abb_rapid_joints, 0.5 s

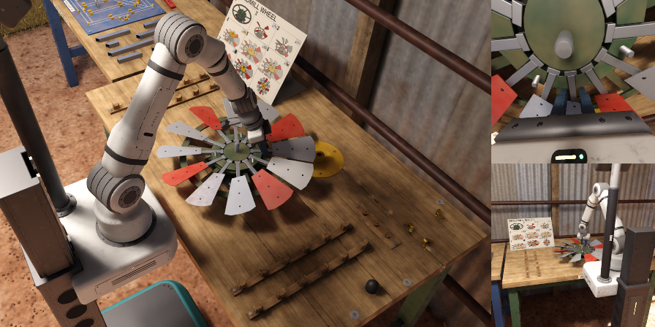R joints -13 32 119 -46 19 86, 572 66 77, 30 -17 -94, 49 87 0, 23. Torso joints 564. Base. Camera -102 -830 1202, 38 57 -73, 84 -53 2
MoveAbsJ [-13.2,32.2,119.0,-46.3,19.1,85.7], vmax, fine, tool0;
g_MoveTo 22.8;
Set_torso [564.0];
Set_base [0.0,0.0,0.0];

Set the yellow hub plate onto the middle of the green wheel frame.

MoveAbsJ [-12.6,30.0,118.0,-38.7,21.3,77.4], vmax, fine, tool0;
g_MoveTo 52.4;
